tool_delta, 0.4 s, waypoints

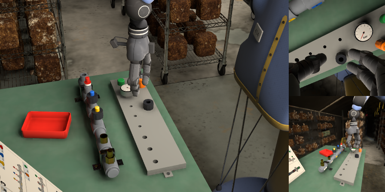R -14 764 1144, 0 100 -1, 23 1 97, 42, tips 0 -33 177, 15 32 178, -15 32 178. Camera 862, 0 58 82, 100 -1 0

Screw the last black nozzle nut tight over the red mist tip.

R476512521499499402499t500500500i500501500m500499499
